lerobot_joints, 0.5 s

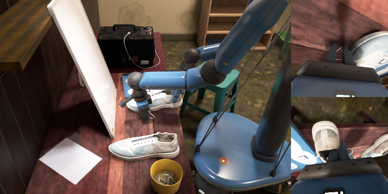R joints -39 -5 95 10 -64 3, 383 72 58, 24 38 -89, -58 79 18, 9. L joints 2 17 63 10 -89 -153, 497 191 16, -14 -17 -98, 50 -86 8, 22. Torso joints 497. Base. Camera 239 1090 825, 22 -77 -60, -96 -28 1
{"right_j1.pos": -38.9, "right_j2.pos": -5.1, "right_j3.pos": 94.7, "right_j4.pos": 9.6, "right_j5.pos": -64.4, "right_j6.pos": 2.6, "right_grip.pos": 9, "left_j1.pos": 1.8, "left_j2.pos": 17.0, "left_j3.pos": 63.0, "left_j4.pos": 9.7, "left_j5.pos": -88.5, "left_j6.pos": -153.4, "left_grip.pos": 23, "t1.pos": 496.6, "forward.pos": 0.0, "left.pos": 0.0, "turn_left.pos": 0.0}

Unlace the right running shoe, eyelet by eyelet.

{"right_j1.pos": -39.0, "right_j2.pos": -5.1, "right_j3.pos": 94.2, "right_j4.pos": 9.4, "right_j5.pos": -64.0, "right_j6.pos": 2.7, "right_grip.pos": 0, "left_j1.pos": 2.0, "left_j2.pos": 17.1, "left_j3.pos": 62.7, "left_j4.pos": 10.1, "left_j5.pos": -88.3, "left_j6.pos": -153.7, "left_grip.pos": 2, "t1.pos": 496.2, "forward.pos": 0.0, "left.pos": -0.1, "turn_left.pos": 0.0}
